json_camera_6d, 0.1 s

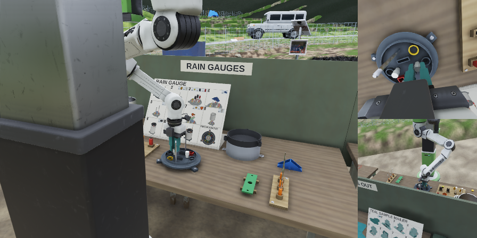R -19 139 1121, 0 95 33, -83 -18 52, 17. Base. Camera 548, 0 -95 -33
{"arm": {"position": [-0.019, 0.139, 1.121], "rotation": [-0.551, 0.274, -0.788, -0.835, -0.178, 0.521], "gripper": 0.017}, "base": [0.000, 0.000, 0.000]}

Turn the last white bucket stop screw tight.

{"arm": {"position": [-0.019, 0.140, 1.121], "rotation": [-0.550, 0.274, -0.789, -0.835, -0.178, 0.521], "gripper": 0.032}, "base": [0.000, 0.000, 0.000]}
